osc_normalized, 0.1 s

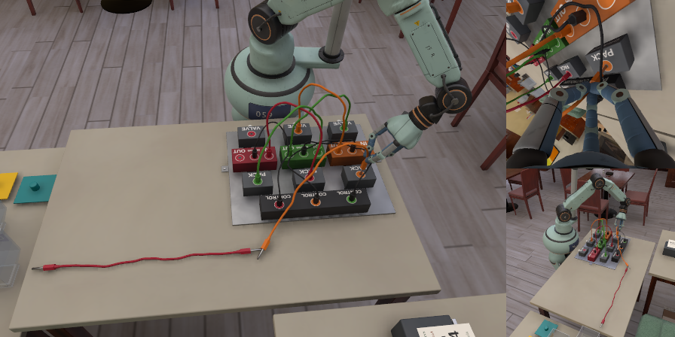R 364 274 125, 7 -58 -81, 80 52 -31, 0, tips 0 -7 148, 4 3 147, -8 8 149. Base. Camera 1067 -35 884, -65 -1 -76, -3 100 1

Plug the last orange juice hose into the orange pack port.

[-0.001, -0.001, -0.014, 0.000, 0.000, 0.000, 1.00, 0.000, 0.000, 0.000, 0.000, 0.000, 0.000, 0.000, 0.000, 0.000, 0.000, 0.000, 0.000]
